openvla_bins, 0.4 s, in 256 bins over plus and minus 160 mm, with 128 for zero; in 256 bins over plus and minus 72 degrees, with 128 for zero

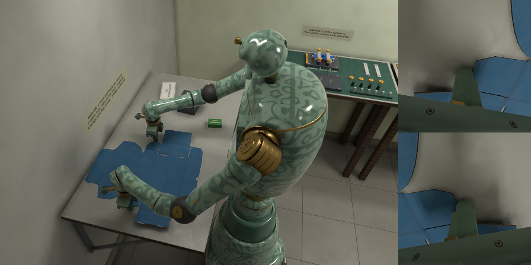R -224 37 1555, 0 70 71, 17 -70 69, 0. L -289 318 1276, 0 72 70, 17 -69 70, 0. Base. Camera 1145, 1 -70 -71

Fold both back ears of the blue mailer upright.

128 121 118 128 128 128 0 128 119 121 128 128 128 0 128 128 128
